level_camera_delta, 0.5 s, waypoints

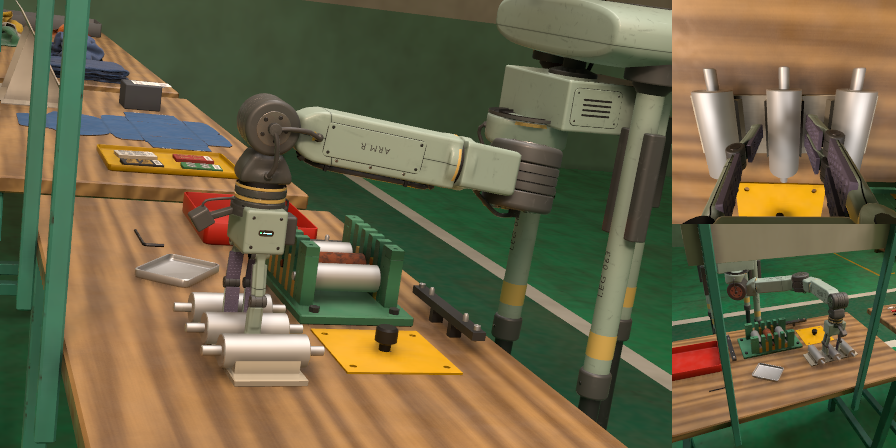R -58 432 1343, 0 100 0, -33 0 94, 53. Base. Camera 474, 3 22 98, 99 -13 0

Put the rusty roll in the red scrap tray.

R502462505500500500500 B500500500
